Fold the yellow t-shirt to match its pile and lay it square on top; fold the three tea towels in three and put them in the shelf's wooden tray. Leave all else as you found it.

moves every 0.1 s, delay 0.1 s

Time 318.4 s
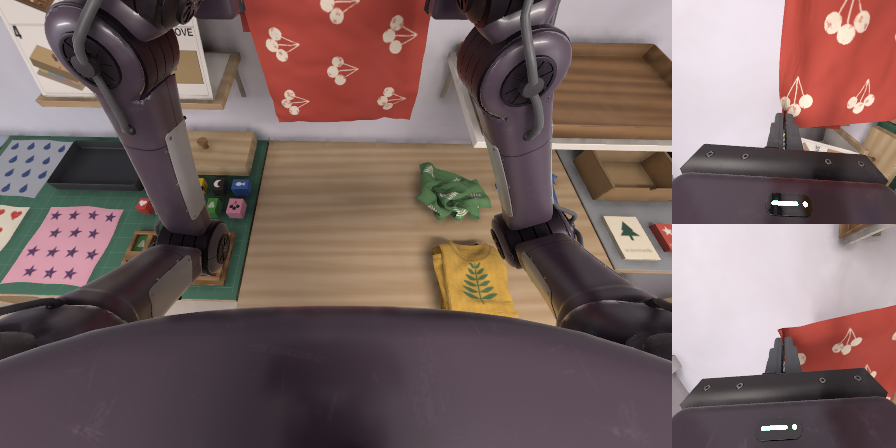C562 R533526369500521598500598479002e578590295 L468526369505521598500598479002e442596293 E500562

R499481498e500481499 L500480498e495479500
R500481498e500481499 L500480498e495480500
R500480498e499481500 L499480498e497480500
R500480498e499481500 L499480498e497480500
R500479498e499480500 L500480499e496479501
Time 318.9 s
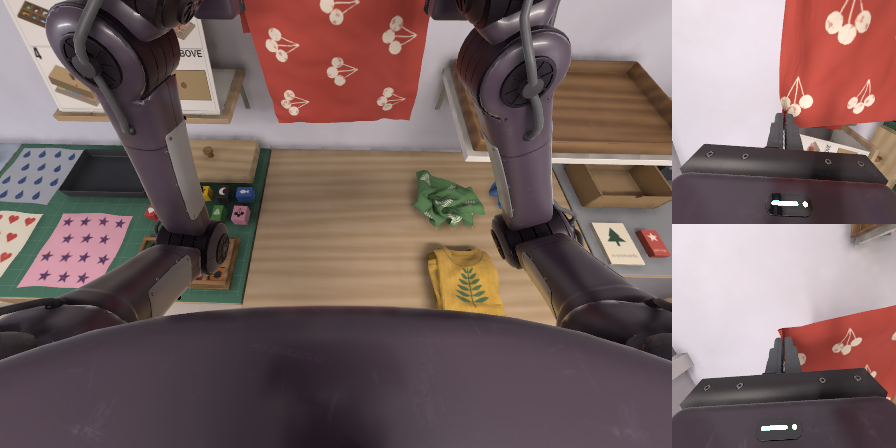C562 R532526369500521598500598479002e578590295 L468526369505521598500598479002e441596293 E500562

R500481498e500481499 L500481499e495480500
R500486498e503483497 L499485498e491483497
R500493499e503490496 L499492498e491489497
R500497499e500497498 Le494496499
Re498500501
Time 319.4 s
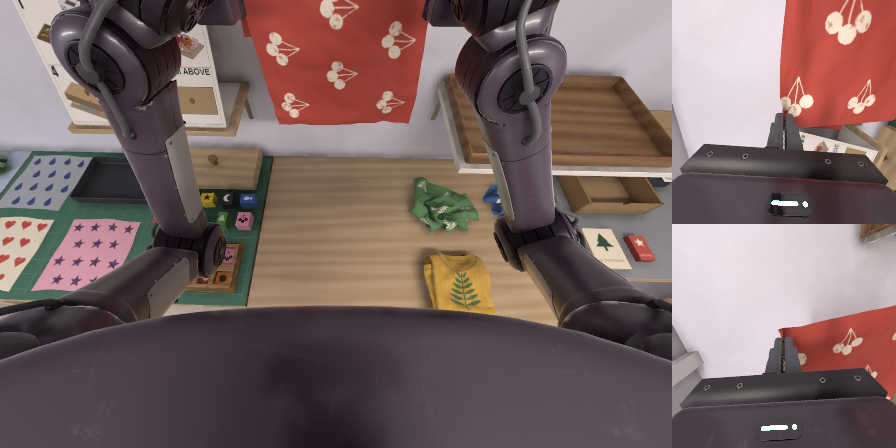C562 R532528369500521598500598479002e579591293 L468528369505521598500598479002e439597292 E500562

hold
hold
hold
E499498
E499482
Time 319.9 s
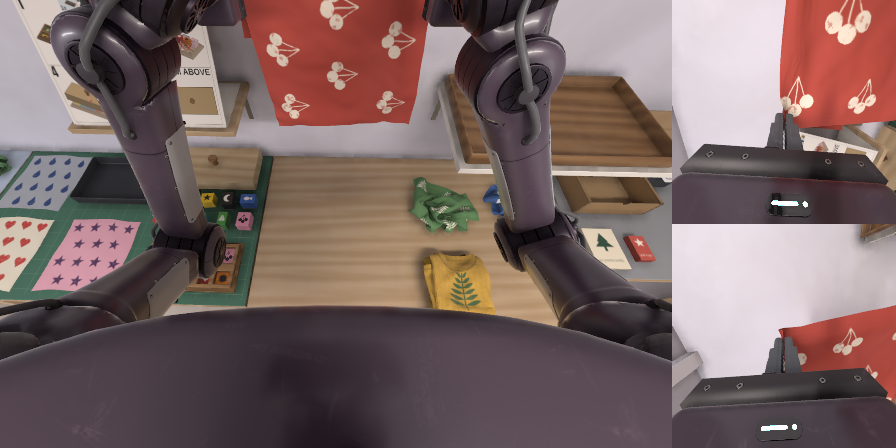C562 R532528369500521598500598479002e579590293 L468528369505521598500598479002e440597291 E500562

E500458
L500499498 E500438
E500437
E500455
hold
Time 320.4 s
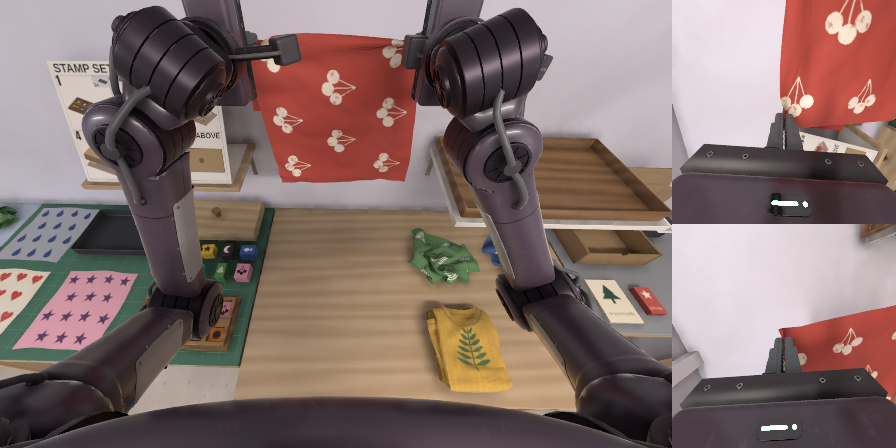C550 R532532365499521598500598479002e579594290 L468532365505521598500598479002e439601287 E500550

hold
hold
hold
hold
hold
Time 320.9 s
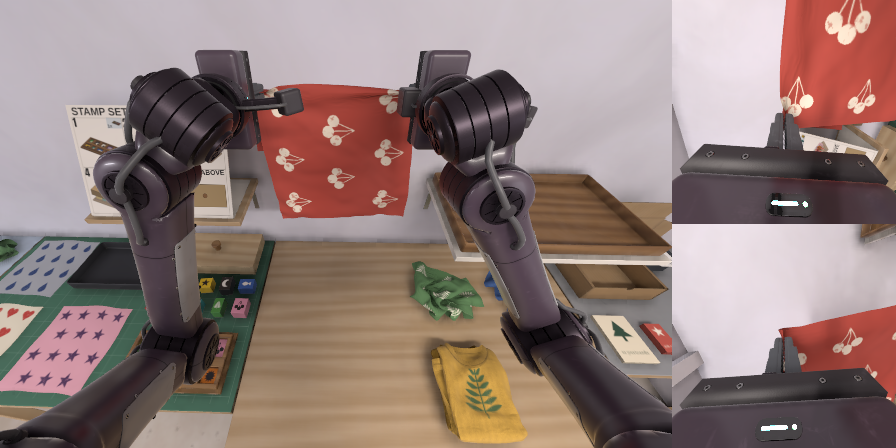C545 R532533364499521598500598479002e579596289 L468533363505521598500598479002e440602286 E500545

hold
hold
hold
hold
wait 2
B500497500
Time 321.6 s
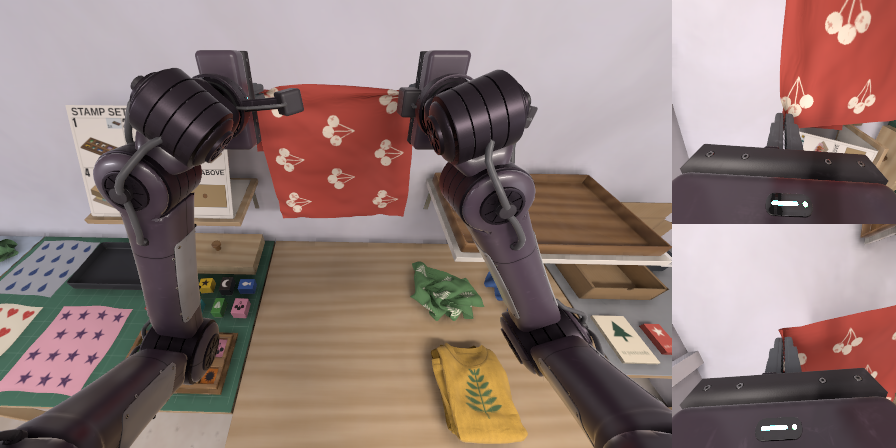C545 R532533364499521598500598479002e579596288 L468533363505521598500598479002e440602286 E500545

B500491500
B500484500
B500478500
B500473500
L504499499500499501500 B501467500
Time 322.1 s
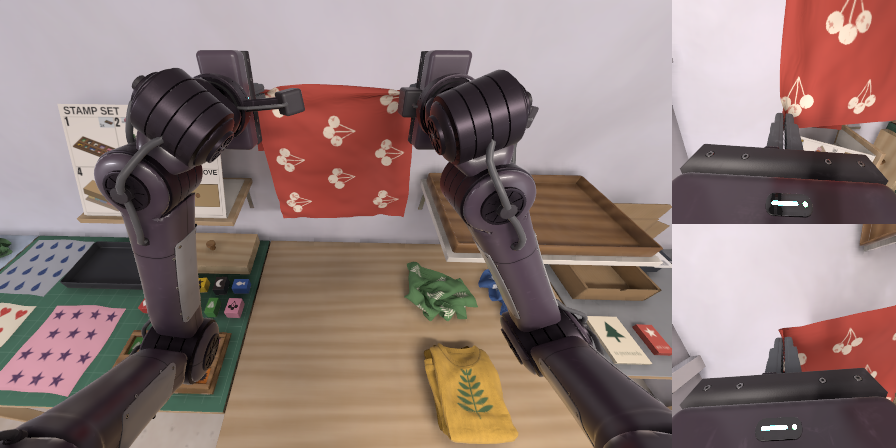C545 R533533364500521598500598479002e579596288 L468533363505521598501598479002e439602286 E500545

L501499499 B501462500
B501457500
B501453499
B501449499
B501445500
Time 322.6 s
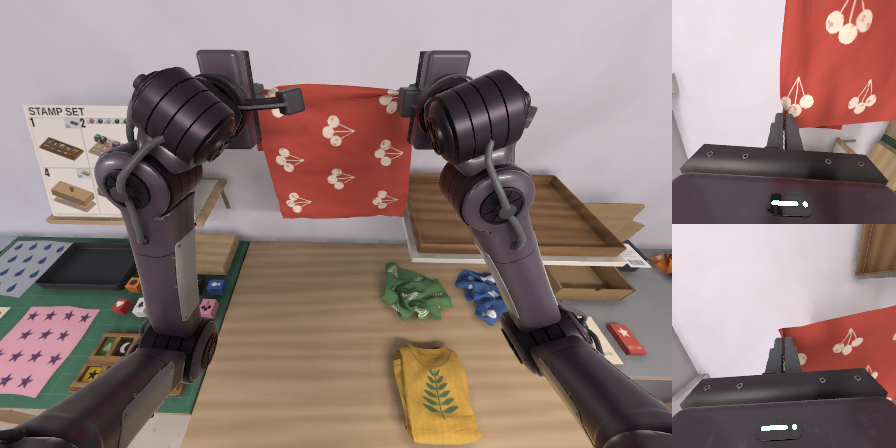C545 R532533364500521598500598479002e577595288 L468533364504521598500598479002e437602286 E500545

B501443500
B501441500
L500499498 B501438500
B501437500
B501438499
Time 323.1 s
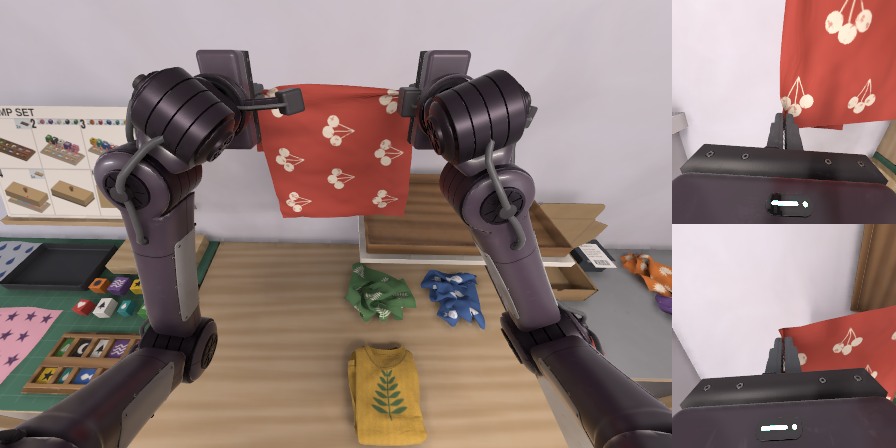C545 R532533364499521598500598479002e576595288 L468533363504521598500598479002e436602286 E500545

B501438499
B501438500
B501439500
B501441500
R499499498 B501444500
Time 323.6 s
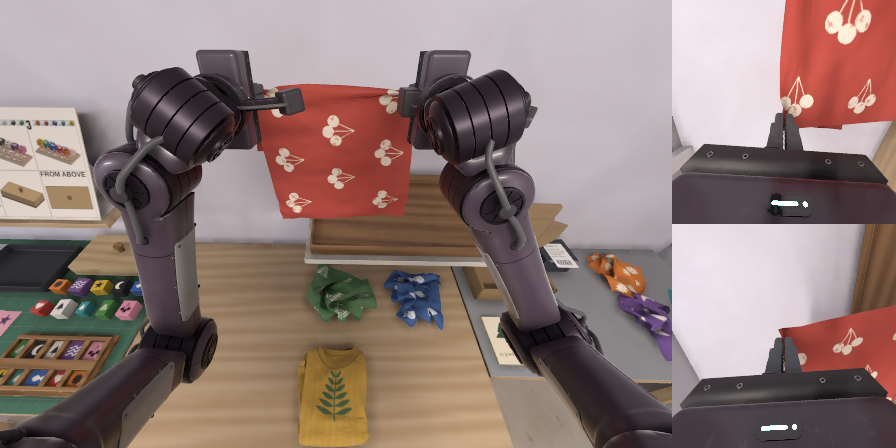C545 R532533364499521598500598479002e576596288 L468533363504521598500598479002e435602286 E500545

B501448500
B501451500
B501455500
B501460500
B500465499
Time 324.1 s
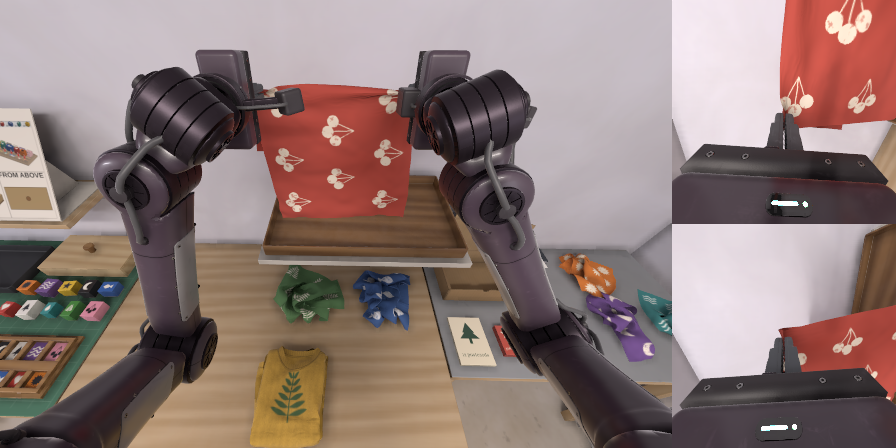C545 R532533364499521598500598479002e576595288 L468533363504521598500598479002e436602286 E500545

B500471500
B501476500
B501482500
B500488500
hold
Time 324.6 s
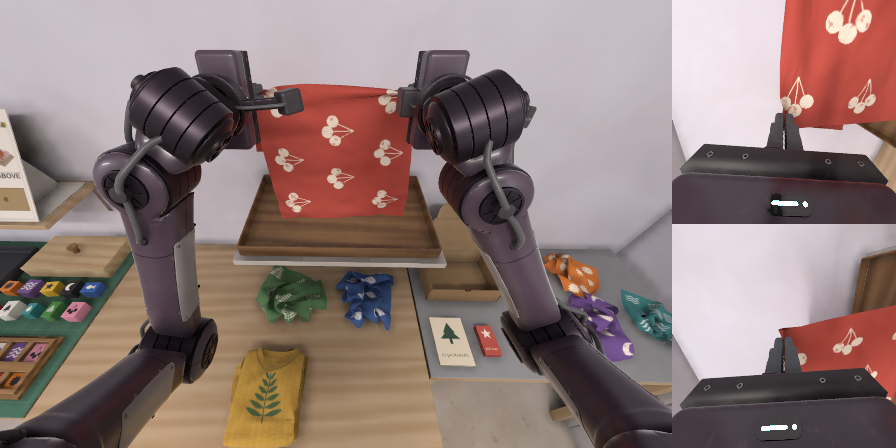C545 R532533364499521598500598479002e578595289 L467533363504521598500598479002e437602286 E500545

hold
hold
hold
hold
hold
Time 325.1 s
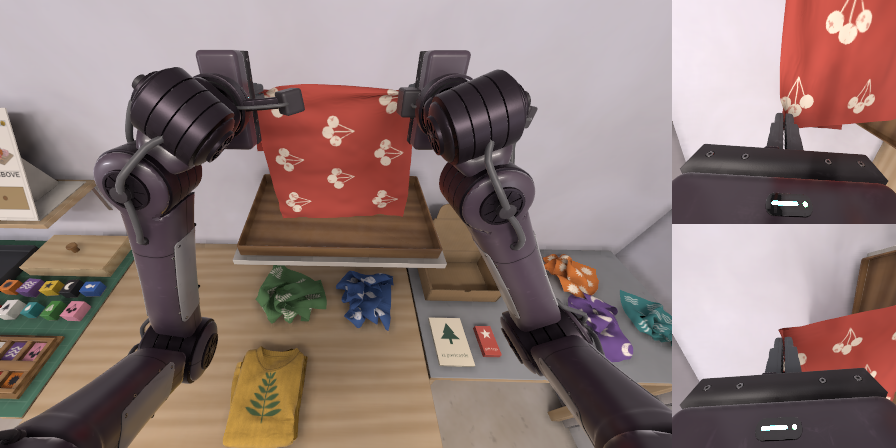C545 R532533364499521598500598479002e580595289 L468533363504521598500598479002e440602286 E500545

hold
hold
hold
hold
hold
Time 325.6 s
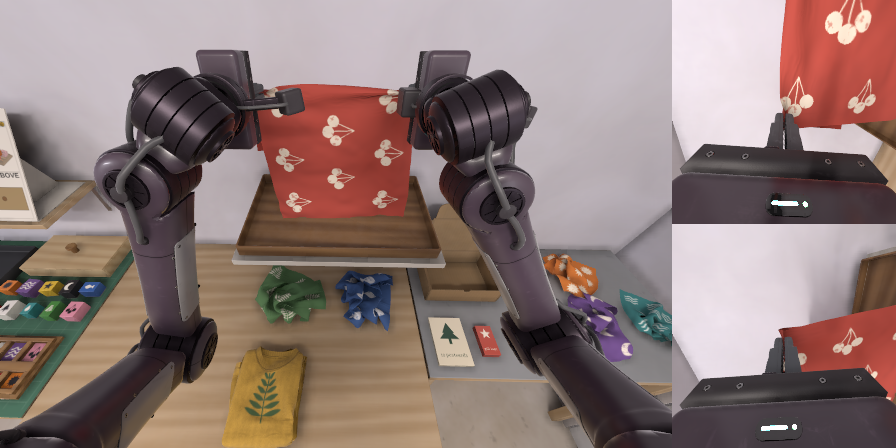C545 R532533364499521598500598479002e579595288 L468533363504521598500598479002e439602286 E500545

hold
hold
hold
hold
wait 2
R499504496500500500500 L499504495
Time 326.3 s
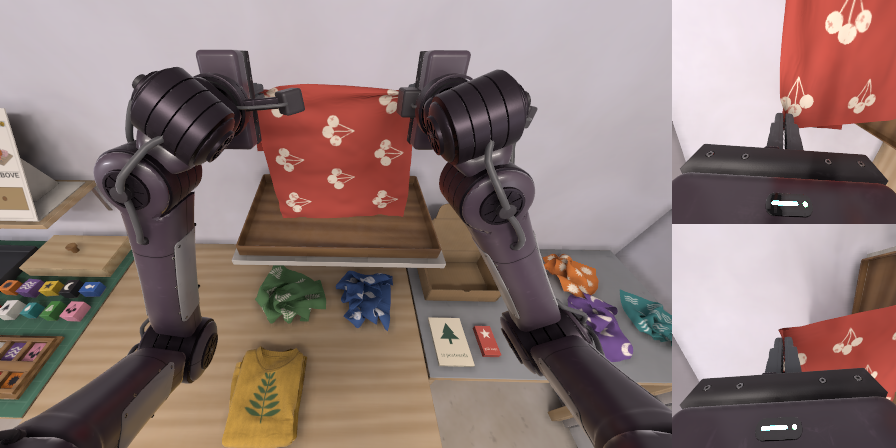C545 R532533364499521598500598479002e579595289 L468533363504521598500598479002e439602286 E500545

R499509493499500500500 L499509493499500500500
R499511492 L499511492
R499512493499500500500 L499511492499500500500
R499513494 L499513493499500500500
R499513496499500500500 L498514495
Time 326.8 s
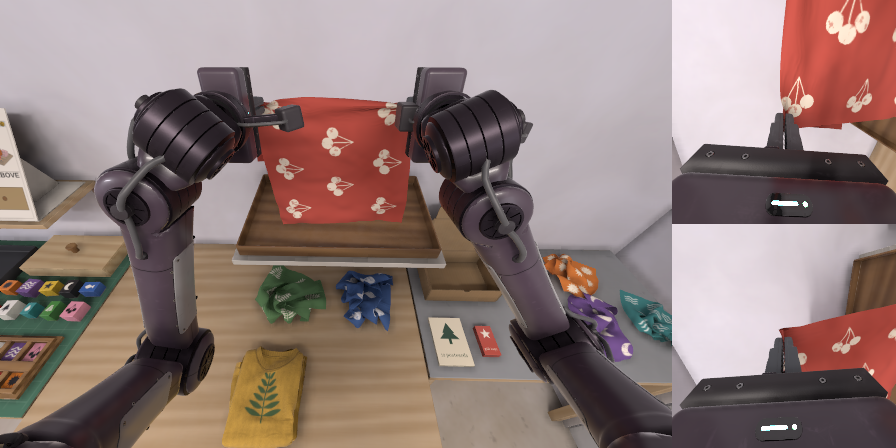C545 R532538362499522597500597478002e583597286 L468538361504522597500598478002e438605283 E500545

R499514497498499500500 L498513496499500500500
R498515497498499500500 L499514497498500500500
R499514497498500500500 L499514498498499500500
R500513499 L499513499498499500500
R500512503498500500500 L499512502498500500500
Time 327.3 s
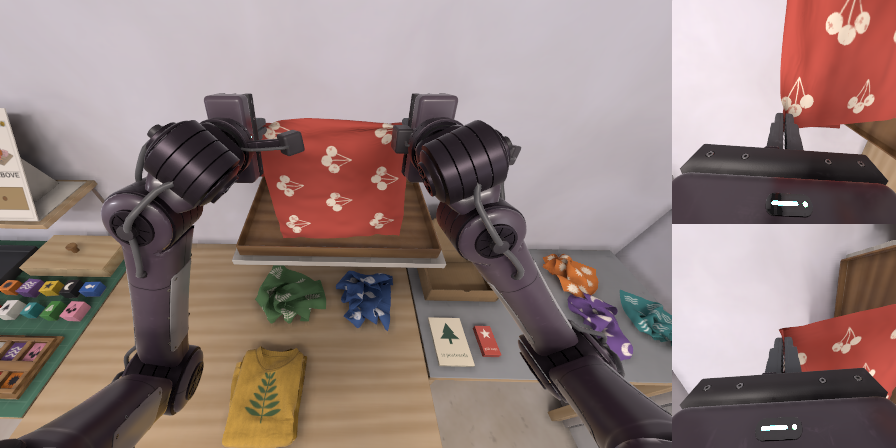C545 R531546360499525597500597475002e586599282 L467546360504525597500597475002e433609277 E500545

R500511507497500500500 L500511507497500500500
R499510511497500500500 L500510512497500500500
R500511515497500500500 L499510515497500500500
R500512517497500500500 L499511516497500500500
R499512516497500500500 L499512517497500500500
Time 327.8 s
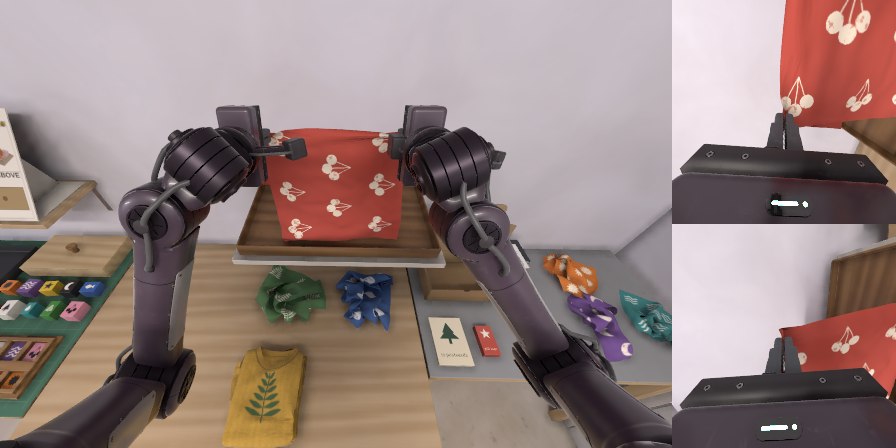C545 R531553366499531595500595469002e583603280 L467553365504531595500595469002e431609277 E500545

R500512516497500500500 L499512517497500500500
R500513517497500500500 L500513517497500500500
R500514518497500500500 L500514518497500500500
R500515519497500500500 L499515519497500500500
R500516520497500500500 L499516519496500500500
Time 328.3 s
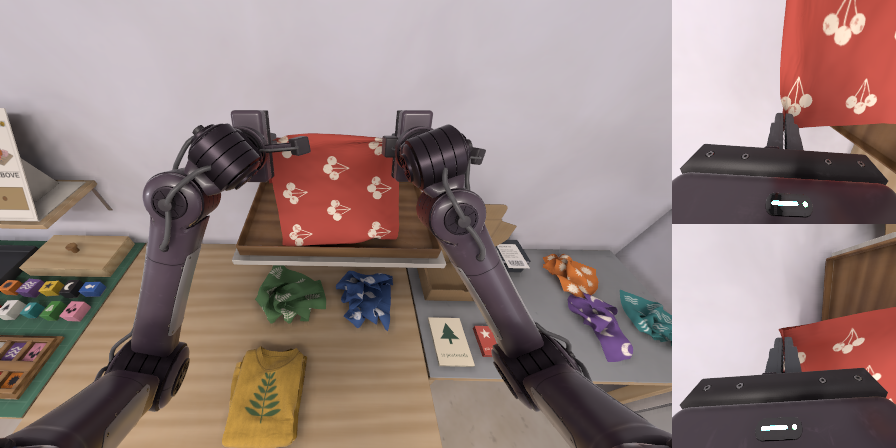C545 R531561376499536593500593464002e576605280 L467560376504536593500593464002e428607279 E500545

R500516520497500500500 L500515519496500500500
R500515519496500500500 L500515519497500500500
R500515518496500500500 L500515519497500500500
R500514517497500500500 L500514517497500500500
R500513516497500500500 L500514516497500500500
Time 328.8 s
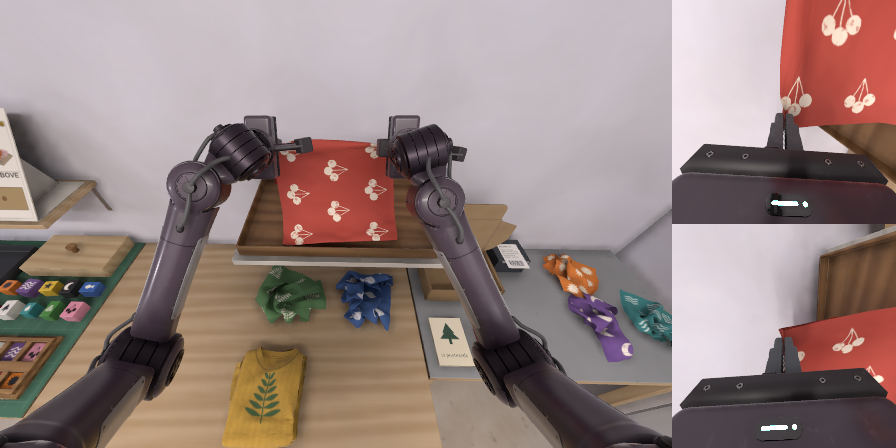C545 R531570388498543590500590457002e569606281 L467570387504543590500590457002e426603281 E500545

R500513516497500500500 L500513516497500500500
R500513515498500500500 L500513515497500500500
R501512514498500500500 L500512514498500500500
R501511513497500500500e495494507 L500511513498500500500
R500511512e496494507 L500511512497500500500
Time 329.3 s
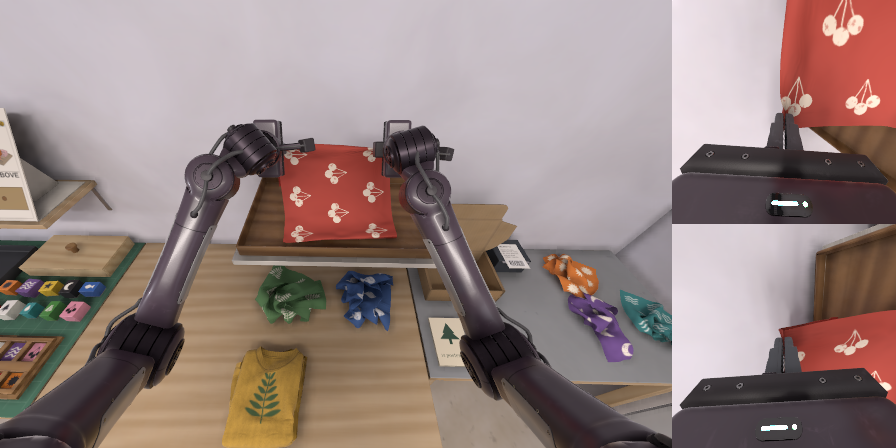C545 R531578398499548588500588452002e564605283 L467577397504548588501588452002e426600284 E500545

R501510511498500500500 L500510511
R500510510498500500500 L500509510498500500500
R500508510498500500500 L500509509498500500500
R500507508498500500500 L500508508498500500500
R500506506 L500506507
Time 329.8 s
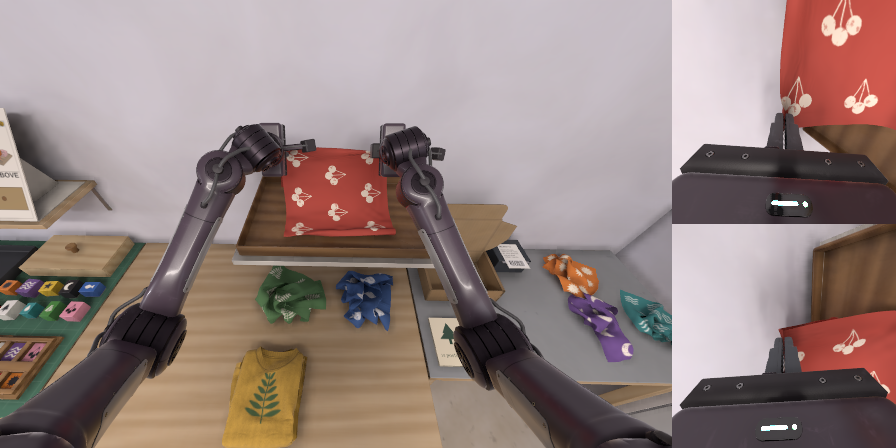C545 R530584405499552586500586448002e562603286 L466584404504552586501586448002e427598287 E500545

R501504503 L500503503
hold
hold
hold
R500499498499500500500
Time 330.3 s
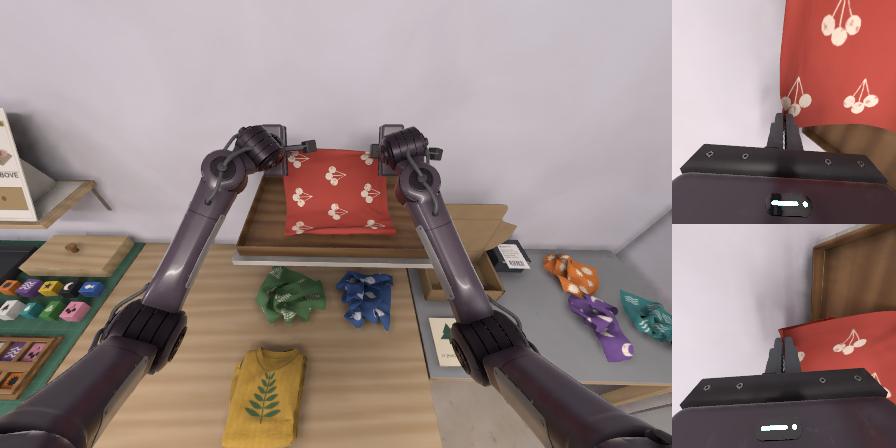C545 R530586407499552585500585448002e561602286 L466586406504552585501585447002e427597288 E500545

L500499499499500500500
hold
R501499499
hold
hold
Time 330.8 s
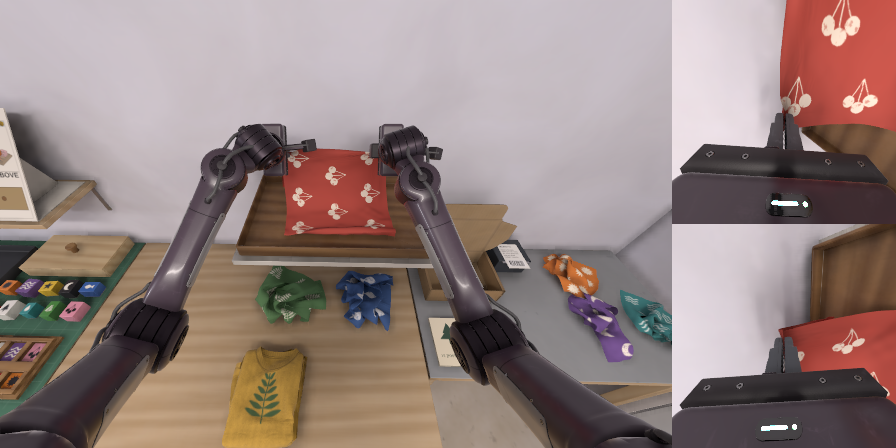C545 R530586407499553585501585447002e560602287 L466586406504553585501585447002e428597288 E500545

hold
hold
hold
hold
hold
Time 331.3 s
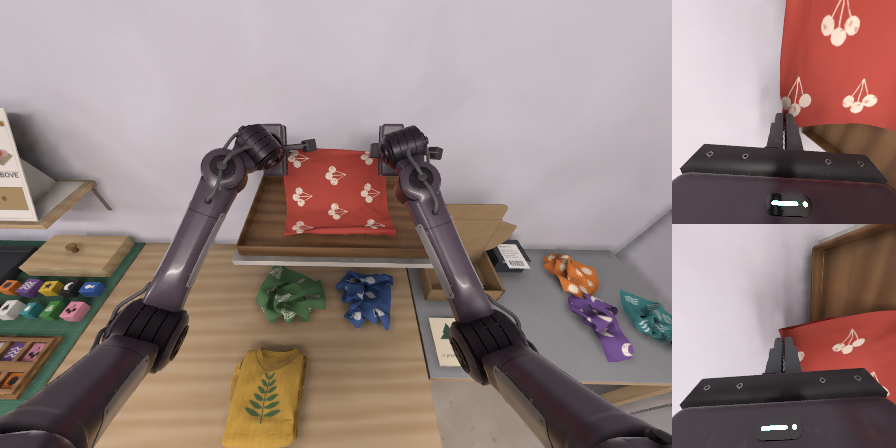C545 R530586407499553585501585447002e560602287 L466586406504553585501585447002e428597288 E500545

hold
hold
hold
R501499500 L500499500
R501499503 L500499503
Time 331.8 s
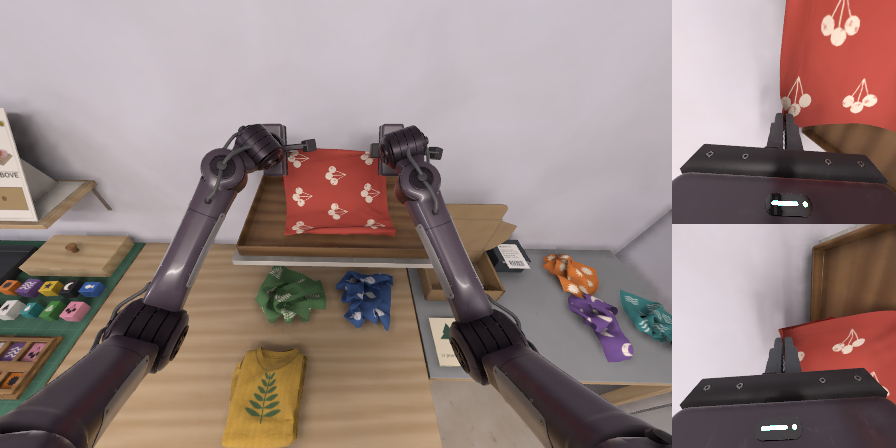C545 R530586407499553585501585447002e560602287 L466586406504553585501585447002e428597288 E500545

R500499505 L501499505
R500499506 L501499506
R500500506 L500499506
R500499506 L500499506
R501499507 L500499506
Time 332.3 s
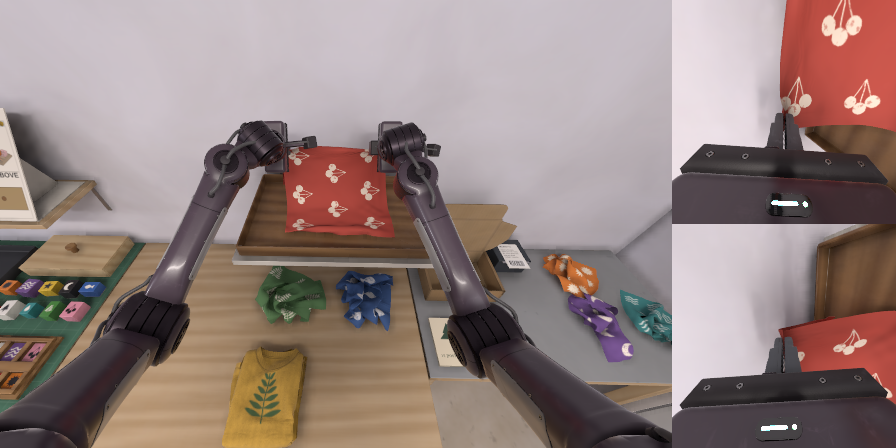C545 R530586411499553585500585447002e559600288 L466586410504553585501585447002e428595290 E500545

R501498507 L500499507
R501499507 L500499507
R500499507 L500499507
R500499506 L500499506
R500499505 L500499505
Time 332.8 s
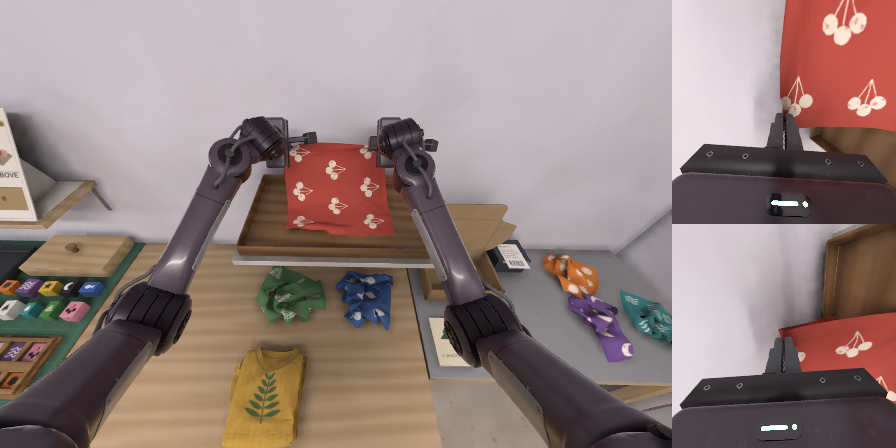C545 R530586416499553585501585447002e558597291 L466586415504553585501585447002e429592292 E500545

R501499504 L500498504
R501498503 L501499503
L501499501
hold
hold
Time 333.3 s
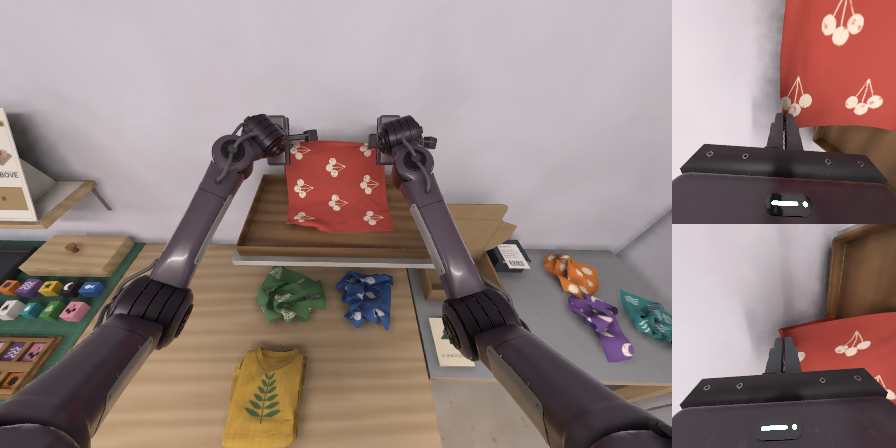C545 R530586418498553585501585447002e557595292 L466586417504553585501585447002e430590294 E500545

hold
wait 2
R500497499 L500497498
R500495499501500500500 L500495499501500500500
R500493498 L500493499
R501492498 L500492498
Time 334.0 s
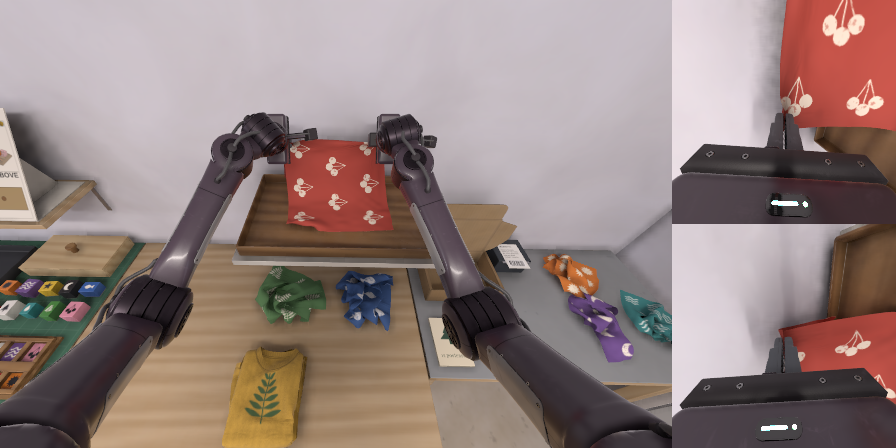C545 R530585418499553585501585447002e557595293 L466585417504553585501585447002e430589294 E500545

R501491499501500500500 L500490498501500500500
R501491499 L500491499
R500490499501500500500 L500491499501500500500
R500490499501500500500 L500491499
R501492498 L500491498501500500500
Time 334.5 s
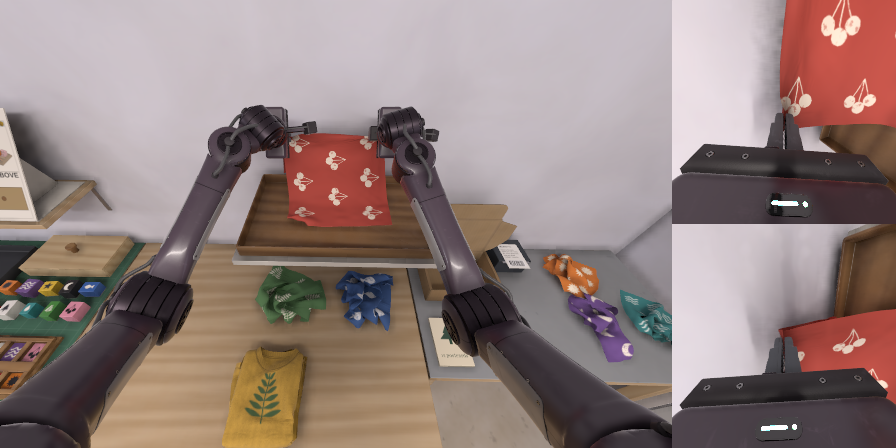C545 R530580419498551586501586449002e556593294 L466580418504551586501586449002e430588295 E500545

R501492498501500500500 L500492498
R501493499 L500493498
R501494499 L500494499501500500500
hold
R500498498
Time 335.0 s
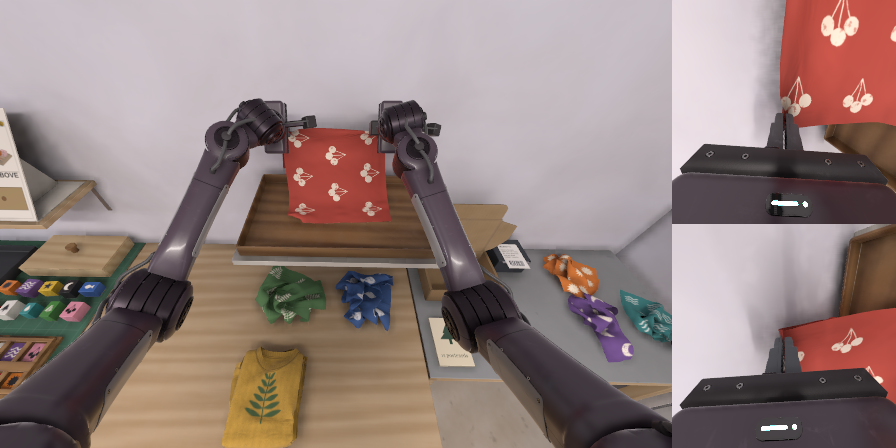C545 R530577419498550586501586450002e556592295 L466577418504550587501587450002e431587296 E500545

L500499498
hold
hold
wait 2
R501497495501500500500 L500496495
R501494491 L500492491501500500500
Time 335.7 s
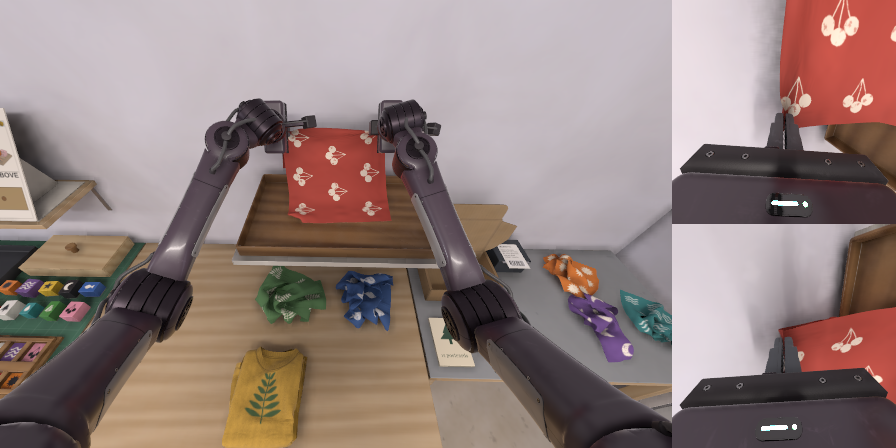C545 R530577419498550586501586450002e556592295 L466577418504550587501587450002e430587296 E500545

R501492489502500500500 L501489489
R500491487e506502499 L501488487502500501500
R500491487502501500500e506501499 L501488486
R501489487e503502498 L500488486502500500500
R501489485502500500500e503503497 L500486486
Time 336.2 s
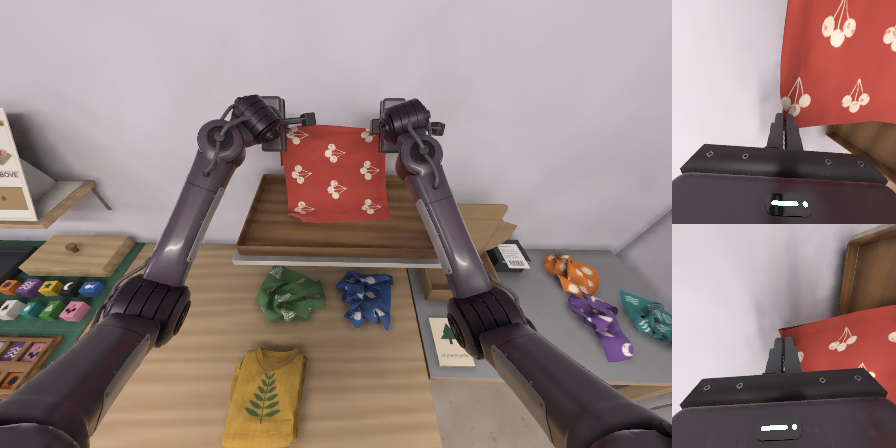C545 R530573414499548588500588452002e559595293 L466572413504548588500588452002e429589294 E500545

R501489484502500500500 L500485485502500500500
R500488484502500500500 L501484484502499500500
R501488484502500500500 L501485483502499500500
R501488484502500500500 L501484484503500500500
R501488484502500500500 L500485484
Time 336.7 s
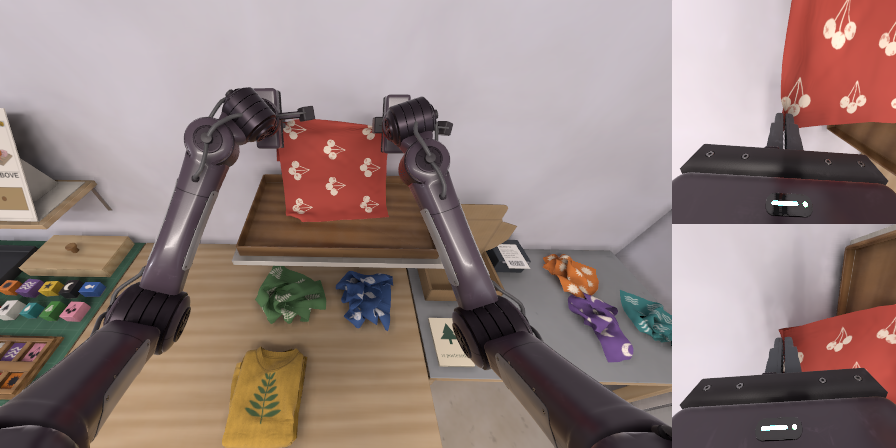C545 R530567406499544590500590456002e561598290 L466564405504544590501590456002e429592292 E500545

R500488484503500500500 L500485484502500500500
R500489485 L501485484502500500500
R501489485502500500500 L500485485502500500500
R501489486502500500500 L500487486502500500500
R500490487502500500500 L500488487502500500500
